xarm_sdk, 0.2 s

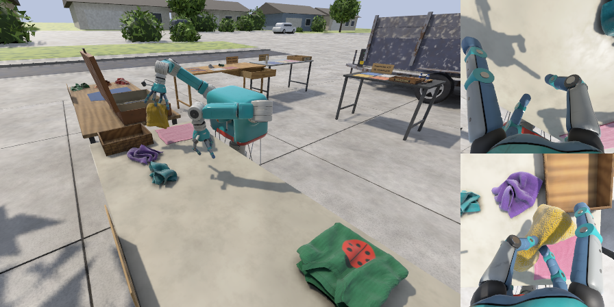R 514 -133 261, 32 2 -95, -73 -63 -26, 5, tips 0 -7 121, 76 0 122, 0 11 121, -76 0 122. L 444 307 117, -10 0 -100, 100 -1 -10, 37, tips 0 25 123, 94 0 110, 0 -25 123, -96 0 108. Base. Camera 892 1174 640, -50 -72 -49, -82 58 -1
right.set_servo_cartesian([513.6, -133.0, 261.0, -164.7, -10.5, -51.8])
right.set_gripper_position(31)
right.move_thumb(0.0, -6.9, 121.3)
right.move_index(75.6, 0.0, 122.2)
right.move_middle(0.0, 11.1, 121.4)
right.move_ring(-75.8, 0.0, 122.0)
left.set_servo_cartesian([444.5, 306.8, 116.7, -174.4, -0.2, 89.7])
left.set_gripper_position(248)
left.move_thumb(0.0, 25.3, 123.1)
left.move_index(94.4, 0.0, 110.2)
left.move_middle(0.0, -25.0, 123.4)
left.move_ring(-96.2, 0.0, 108.4)
base.move(0.0, 0.0, 0.0)

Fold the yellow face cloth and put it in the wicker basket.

right.set_servo_cartesian([533.7, -161.5, 265.6, -161.1, -10.2, -59.0])
right.set_gripper_position(3)
right.move_thumb(0.0, 6.8, 112.5)
right.move_index(75.5, 0.0, 122.2)
right.move_middle(0.0, -8.2, 108.5)
right.move_ring(-75.5, 0.0, 122.1)
left.set_servo_cartesian([444.3, 306.8, 116.8, -174.4, -0.2, 89.7])
left.set_gripper_position(251)
left.move_thumb(0.0, 25.4, 123.1)
left.move_index(96.4, 0.0, 108.2)
left.move_middle(0.0, -25.5, 123.4)
left.move_ring(-96.3, 0.0, 108.4)
base.move(-0.2, 0.0, 0.0)
